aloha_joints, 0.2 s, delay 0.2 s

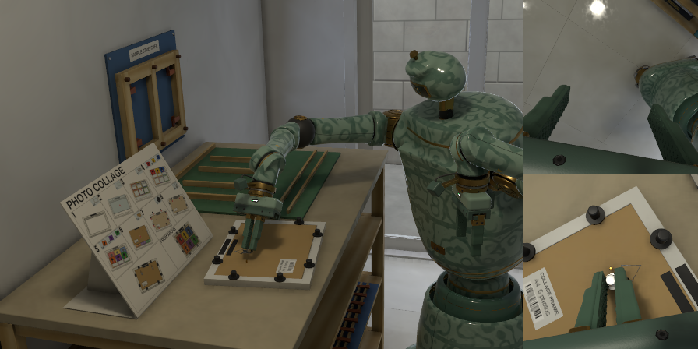R joints 114 15 -95 65 -111 66 -1, 740 -24 56, 46 33 -82, 59 -81 0, 10. L joints 153 79 -108 124 -119 137 -29, 401 362 131, 1 0 -100, -42 -91 0, 86. Torso joints 163. Base. Camera 1357 1347 791, -41 -84 -35, -89 45 -6
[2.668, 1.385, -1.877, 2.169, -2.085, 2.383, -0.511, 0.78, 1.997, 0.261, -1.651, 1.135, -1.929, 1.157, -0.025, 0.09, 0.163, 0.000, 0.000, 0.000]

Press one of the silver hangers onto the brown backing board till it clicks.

[2.668, 1.385, -1.878, 2.169, -2.085, 2.383, -0.512, 0.78, 1.966, 0.185, -1.659, 1.018, -1.940, 1.142, -0.006, 0.00, 0.162, 0.000, 0.000, 0.000]
